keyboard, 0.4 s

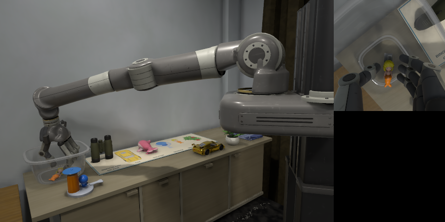R -461 365 936, 1 99 17, 100 0 -7, 47, tips 0 -36 175, 30 34 178, 0 34 178, -30 34 178. Base. Camera 421, -1 17 99, 100 4 0

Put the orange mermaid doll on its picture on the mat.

> f21 w2
